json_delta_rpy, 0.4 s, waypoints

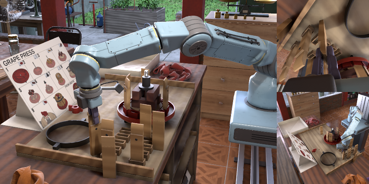R 587 429 141, -5 -8 -99, 83 -56 0, 8. Base. Camera 167 1302 621, 28 -88 -37, -95 -30 0

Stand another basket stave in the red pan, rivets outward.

{"arm": {"position": {"x": -4.3, "y": -6.5, "z": 23.0}, "rotation": {"roll": -0.1, "pitch": 0.4, "yaw": 0.1}, "grip": 0.01}, "base": {"forward": 0.0, "left": -0.7, "turn_left": 0.0}}
